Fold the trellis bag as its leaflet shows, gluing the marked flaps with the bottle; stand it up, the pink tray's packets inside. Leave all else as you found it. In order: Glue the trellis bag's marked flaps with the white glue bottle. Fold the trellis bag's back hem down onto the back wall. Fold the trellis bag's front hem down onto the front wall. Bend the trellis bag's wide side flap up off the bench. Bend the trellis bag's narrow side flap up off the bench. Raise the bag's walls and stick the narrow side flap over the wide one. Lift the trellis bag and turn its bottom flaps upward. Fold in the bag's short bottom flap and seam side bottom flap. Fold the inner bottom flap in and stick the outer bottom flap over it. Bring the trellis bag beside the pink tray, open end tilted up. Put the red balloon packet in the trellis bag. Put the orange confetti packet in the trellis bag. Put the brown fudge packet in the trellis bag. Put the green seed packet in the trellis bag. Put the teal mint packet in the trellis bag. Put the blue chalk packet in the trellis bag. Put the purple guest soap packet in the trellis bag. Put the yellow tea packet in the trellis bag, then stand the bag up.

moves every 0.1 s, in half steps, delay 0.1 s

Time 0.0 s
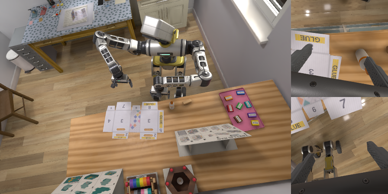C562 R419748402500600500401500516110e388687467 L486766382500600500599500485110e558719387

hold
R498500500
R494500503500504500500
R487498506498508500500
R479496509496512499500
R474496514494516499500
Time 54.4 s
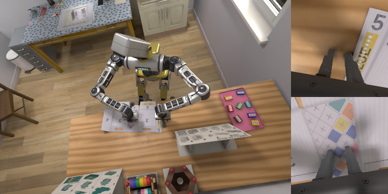C562 R429793347500600500600500496024e370742389 L491792345511599499401511505024e552722364

L488502498500500502500
L490498500501500506500
L492494499500500512500
L490488500501500522500
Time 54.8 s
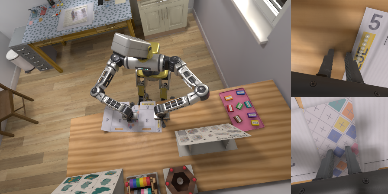C562 R429793347500600500600500496024e370742389 L490792345510599500401510505024e552722364

L486486498501500530500
L480482499502500538500
R500520500 L476480500502500540500
L468480501503500542500
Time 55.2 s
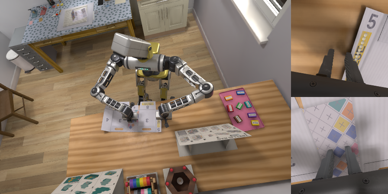C562 R429793347500600500600500496024e370742389 L489790345492600500400492505023e560724369

L462484500501500542500
L458494501500500540500
L460498500502500540500
L462502500502500540500
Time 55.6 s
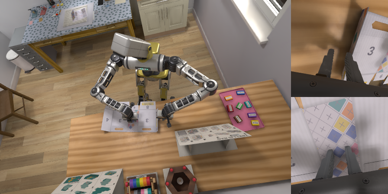C562 R429793347500600500600500496024e370742389 L482786345464593502407464505024e566728374

L465508499502500536500
L475510498500500526500
L488512498501500516500
hold
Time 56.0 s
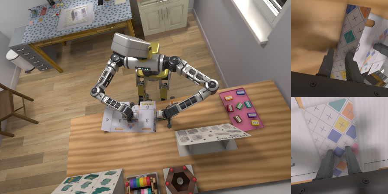C562 R429793347500600500600500496024e370742389 L475787345444583503417444504024e570733377

L498504498
hold
hold
hold
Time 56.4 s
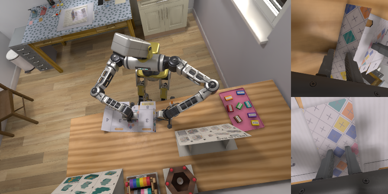C562 R429793347500600500600500496024e370742389 L474788345440580503420440504024e570734378

hold
L500504498
hold
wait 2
R500516500 L510506498499500484500e492482489
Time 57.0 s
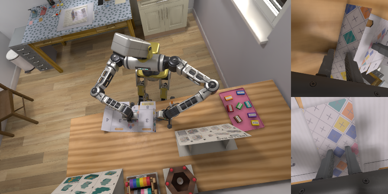C562 R429793347500600500600500496024e370742389 L474788345440580503420440504024e570734378

R500512500 L520508497499500470500
R500508500 L524508496500500462500
R496500499 L522512497500498464500
R476474502 L512508498498498476500
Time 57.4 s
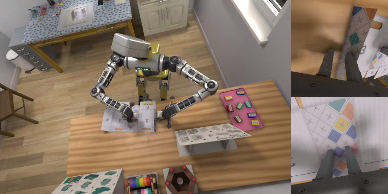C562 R429793347500600500600500496024e370742389 L478789345455589503411455504024e567730375

R454446503 L504504499
R432440505499500496500
R417454503500500490500
R405466503500500488500
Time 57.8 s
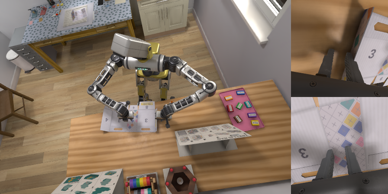C562 R422785348500600500600500496024e363738392 L480790345464593501407464504024e565728373

R403468503500500488500
R404470505500500490500
R403470503500500490500 L500500500
R403472503500500488500
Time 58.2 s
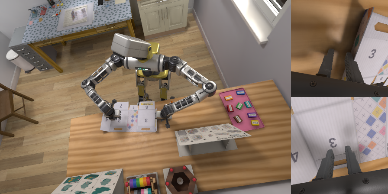C562 R400777349510600500599490496024e350736404 L480790345464593501407464504024e565728373

R403476503500500488500
R401486504498500490500
R399494504498500490500
R399500504500500488500
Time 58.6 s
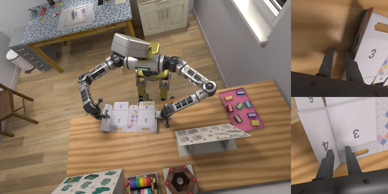C562 R379772350518598499598482496024e343735415 L480790345464593501407464504024e565728373

R399502504500500488500
R401504504500500490500
R408508505500500490500
R434528502500500490500
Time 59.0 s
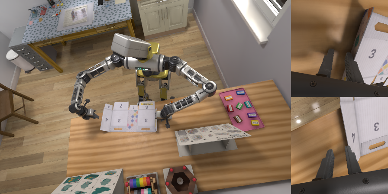C562 R360772351526597499596474496024e339735421 L480790345464593501407464504024e565728373

R468550501498502490500
R506574499498500490500
R526582500498500490500
R524556498
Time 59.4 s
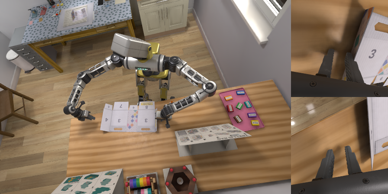C562 R349782351535594498594465496024e339739423 L480790345464593501407464504024e565728373

R510520498500500498500
hold
hold
hold
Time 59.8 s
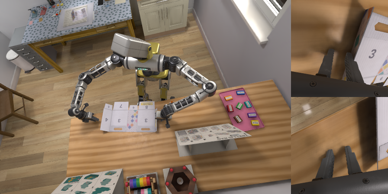C562 R353789351537593498593463496024e339742424 L480790345464593501407464504024e565728373

hold
hold
L500498502
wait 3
R530502499500500498500
R561502498
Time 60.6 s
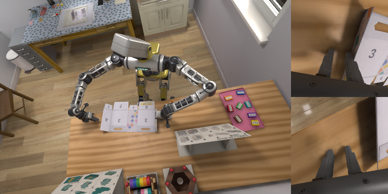C562 R353789351537593498593463496024e339742424 L480790345464593501407464504024e565728373

R575504498501500496500 L500502500
R572502497
R572504497499500496500e504500489 L498502498
R568502497499500496500
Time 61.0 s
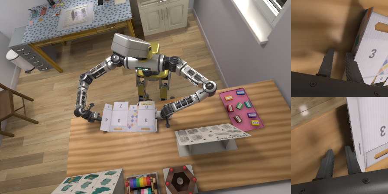C562 R366789350539592499592461496024e340743423 L480790345464593501407464504024e565728373

R546502499499500492500 L494500501500502502500
R524500498500500486500 L492500501501502506500
R510492498499500478500 L490494500501500520500
R508484499499500470500 L490488500501498534500
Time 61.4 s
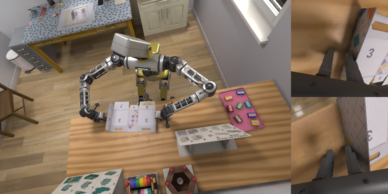C562 R376790350544590498590456496024e340744422 L478790345463593502407463505024e564729372

R506478501499500466500 L488482502503500542500
R508478501499500466500 L484478503501500544500
R512476500499500468500 L484476501501500544500
R518472499499500468500 L482474501503500542500
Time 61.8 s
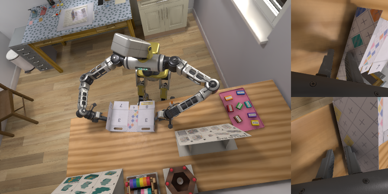C562 R378786350564577497577436496024e340746423 L476787345438579503421438504024e571733379

R520470499499500468500 L480470499502500540500
R524468498499500468500 L476468500500500538500
R528464500499500470500 L472464500500500538500
R534460499500500476500 L468460501502500536500
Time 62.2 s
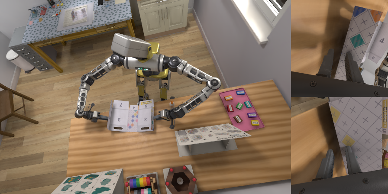C562 R382779349580560496560420497024e340748424 L472781345418557504443418503024e575737384

R540456498499500484500 L464456502501500522500
R544456499498500490500 L460454502
R546458499499500494500 L456454503500500498500
R546462499501500496500 L454460503501500494500
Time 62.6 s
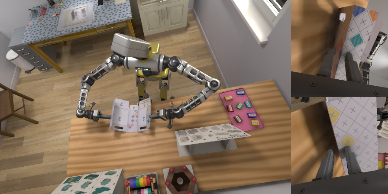C562 R390770349587549496549413498024e341749423 L464771346410542504458409502024e574739383

R552464498 L448460502501500492500e469466460
R556468497 L442458503499500494500
R552472498 L446464503
R546478499498500502500 L454474501500500498500
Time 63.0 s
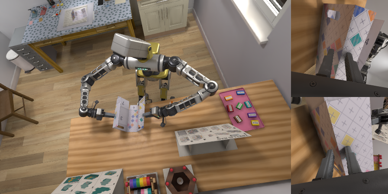C562 R401762349588547496547412497024e341748421 L453762346412547504453411502024e567733375

R540488500500500514500 L462482500501500492500
R538498498500500528500 L465488499500500486500
R534502499502500536500 L470494501499500480500
R530506499502500538500 L472496500498500476500
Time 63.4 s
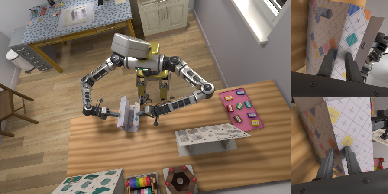C562 R410759348583556496556417497024e343745417 L444758347414552504448414502024e559727369

R528504498501500532500 L470496501498500476500
R524502498501500522500 L472498500499498478500
R514500500500500512500 L484500501500498486500
hold
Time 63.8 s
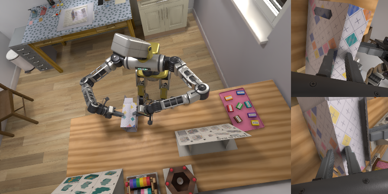C562 R416760348568573497573432496024e346740411 L438757347424565503435424503024e550718364

hold
hold
R500502500
R502502500 L498500500500502500500
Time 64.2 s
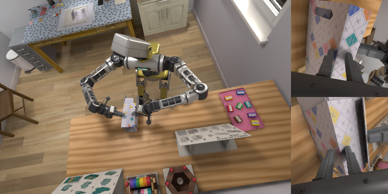C562 R417760348567575496574433496024e346739410 L438757347426567503433426503024e548717363

R508502501501500508500 L488500500499502494500
R514500500502500514500 L480502499499502484500
R512500500 L482504501498502474500
R504500499501500504500 L492504499499502466500
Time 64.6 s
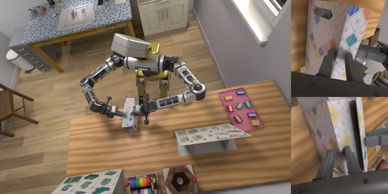C562 R418760348563578497578437496024e347738408 L436757347430571504429429504024e544715362

R500500500 L496506501499500466500
L498506500498500472500
R502498500 L498506500499500484500
L498506500
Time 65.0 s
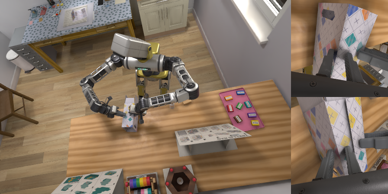C562 R419759348562579497579438496024e348737408 L435758347449586503414449505024e534707361

L500506500500500498500
hold
hold
hold
R496496499 L504500499
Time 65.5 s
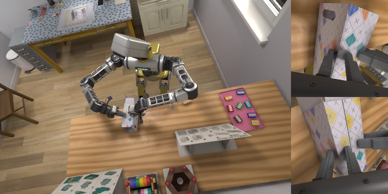C562 R419759348562579497579438496024e348737407 L434759347450587503414450505024e532706360

R484480501 L522472499
R470462501498498500540e491478509 L542444497500502498540
R474458500490488504540 L564434498496508490540
R483468497483472509540 L579444498495518483540
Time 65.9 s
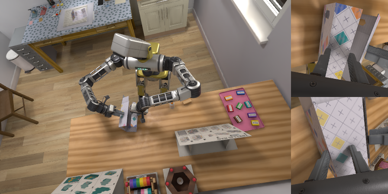C562 R415754348561579497579439498057e347735408 L440751347451587503413451506052e536705362

R496484490468446515534 L590454496492524475540
R506494489453426520500 L598458494492526473540
R512500488447416523500 L603458496491528471512
R514500486445412523500 L603458496491528471500e526476526
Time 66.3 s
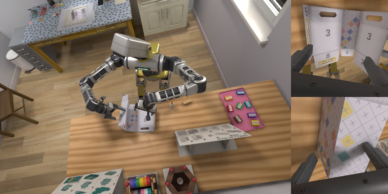C562 R415751346552585499576454546098e350732404 L460742346468595505408468524110e544700367

R516500483449410522500 L602458494491528471500
R516502485453408524500 L602458494491526471500
R516502485459406525500 L602458492491526469500
R516502485463404524500 L594460493493526471500
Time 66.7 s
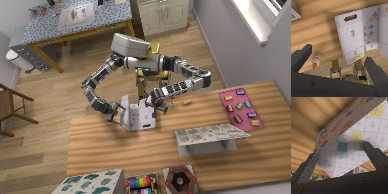C562 R418751343538592497532490594098e356730398 L481733345489599502411489543110e550697372

R516500485467404523500 L560474496497516482500
R516502487468404525500 L524492498499506492500
R515504490472402525500
R515506492477400524500e526466486
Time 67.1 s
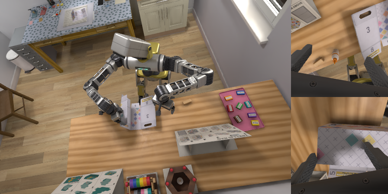C562 R421751340523597495462513592098e363727392 L492728344500600500415499552110e553695375

R515508494482400525500e528464485
R517508495486400527500e530462487
R518512497488400528500e529468489
R516510497488406526500e525478490
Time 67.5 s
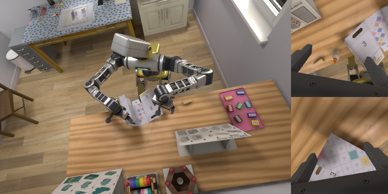C562 R425753339507600495409509541098e369720389 L492728344500600500415500552110e553695375

R510506498492440515500
R504502499499476506500
hold
hold
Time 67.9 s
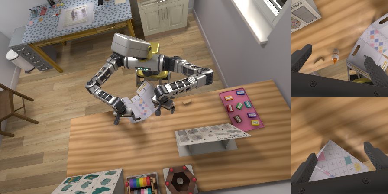C562 R426754338499600492400500505098e373717388 L492728344500600500415500552110e553695375

L502520526509480503460
L503542554519458505460e530514513
L502552566526448508460e537518518
L502550566526448508470
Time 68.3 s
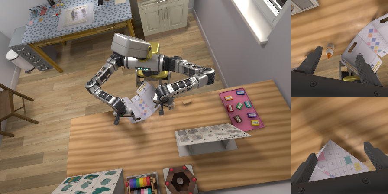C562 R426754338499600492400500505098e373717388 L492733349498600507408495539070e556697376

L502550566525450506500
L502552566525450506500
L500550565526448508500
L500550565526448508500
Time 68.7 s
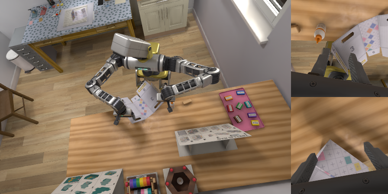C562 R426754338500600492400500505098e373717388 L493743363487597522401487501040e565703380

L500548565525450506500
L500548563525450506500
L500550561525450506500
L501546557523452506500
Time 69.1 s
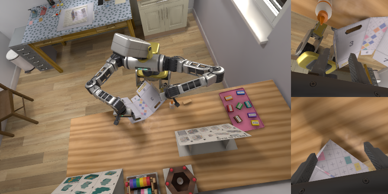C562 R426754338500600492400500506098e373717388 L493755379470590532411486457040e574712387

L502528536515470504500
hold
hold
hold
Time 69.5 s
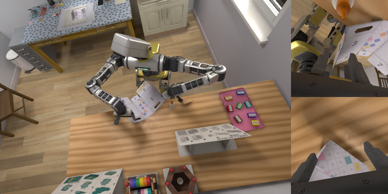C562 R426754338500600492400500506098e373717388 L493760385462586534420488441040e580719394

L492526499500500500497
L486550500502500498496e491498483
L488554500e487494482
L493542497500500498497e494500489
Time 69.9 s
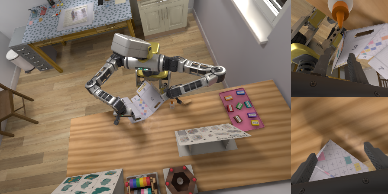C562 R426754338499600492400500506098e373717388 L491767385463586535420490441036e579719392

L498524498
L500508500500500500497
hold
L500500498500500500497
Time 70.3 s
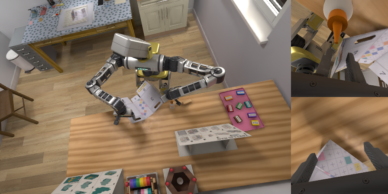C562 R426754338500600492400500506098e373718388 L491771385463586535420490441030e578719390

hold
L500500500500500500497
hold
L500500500500500500497
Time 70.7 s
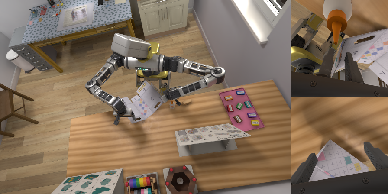C562 R426754338499600492400500506098e373717388 L491771385463586535420490441024e578719390

hold
L500500500500500500497
hold
L500500500500500500497
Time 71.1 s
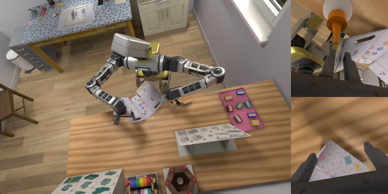C562 R426754338499600492400500505098e373717388 L491771385463586535420490441018e578719390

hold
L500500500500500500497
hold
L500500500500500500497
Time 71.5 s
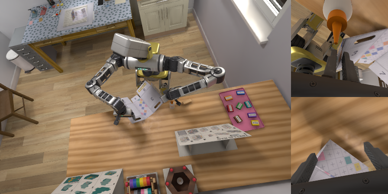C562 R426754338500600492400500506098e373718388 L491771385463586535420490441012e578719390

hold
L500500500500500500497
hold
hold
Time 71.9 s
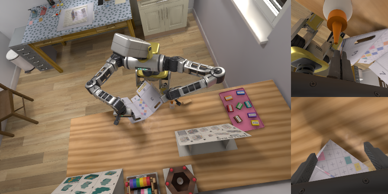C562 R426754338500600492400500506098e373718388 L491771385463586535420490441001e578719390

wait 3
R484480474
R466462451500506498460
R453464457505532483460
R448482480513560468460
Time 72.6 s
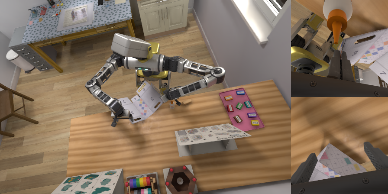C562 R423750333500600492400501507085e374716387 L491771385463586535420490441001e578719390

R442492495516578459466
R441496499518582459500 L498500498
R441496499520582458500 L493500491
R441496497524580460500 L485500480500504500500
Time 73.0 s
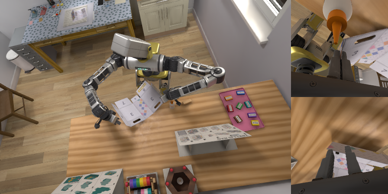C562 R411747331524597496420522556024e365719392 L490771385463586535420490441001e578719390

R439496500532576460500 L476500463500508500500
R439496502542572461500 L472500450500510500500
R441496501548570460500 L468500440498514500500
R444498503550568460500 L468500436498516500500
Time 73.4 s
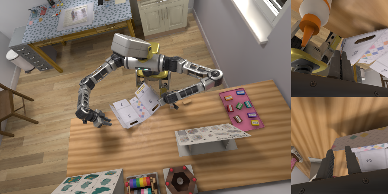C562 R400746331547588496464523590024e356725398 L487771379465586536418490444001e572716383

R448504506552566459500 L469500434500518500500
R453512512555564461500 L471500434500520500500
R461524520561558462500 L473500431500522500500e440492455
R468534527567552461500 L473500429498522500500e432490456
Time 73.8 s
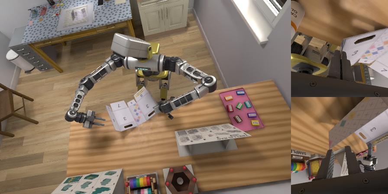C562 R388746332570571497515489598024e351730403 L480771366469586541411490455001e560713372

R473540533571548460500 L472500427498524500500
R475542534573544460500 L474502425498526500500
R477544536577536461500e483536531 L474500423500528500500
R477546536581528461500e491532522 L473500421500528500500
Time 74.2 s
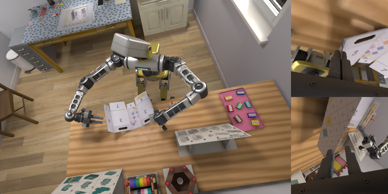C562 R382754338587550497537439569024e346739411 L474771351477586546405490471001e545713362

R477544536581526461500 L474500423498528500500
R477540534575524464500 L475500431498528500500
R485526521549514478500 L479500447498524500500
R495510507 L486502462498516500500
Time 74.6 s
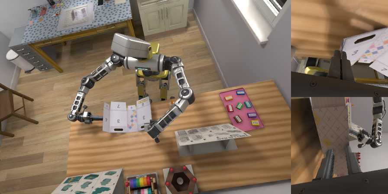C562 R376764346598520497521402508024e343746417 L468771333488586550401489495001e525717356

L495502479498508500500
L499500492
hold
R500500500500500500500
